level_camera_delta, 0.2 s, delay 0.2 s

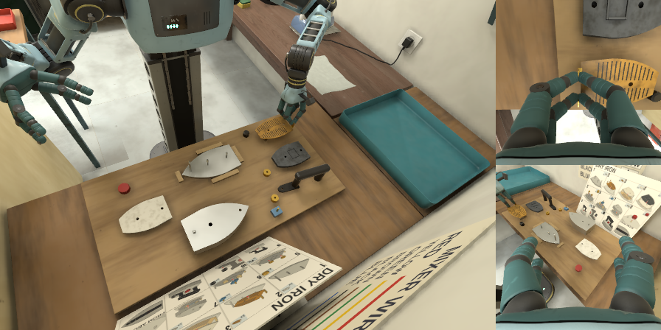R -336 417 370, 82 48 -30, -30 -7 -95, 112, tips 19 -66 131, 19 66 131, -19 66 131, -19 -66 131. L 235 634 629, 10 98 -18, -87 0 -49, 0, tips 19 6 130, 19 -6 130, -19 -6 130, -19 6 130. Base. Camera 1507, 11 83 54, 99 -13 0

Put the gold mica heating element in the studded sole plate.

R500500500500500500500 L486490490500500500501t500486493i500521487m500522487r500478487 B500500500
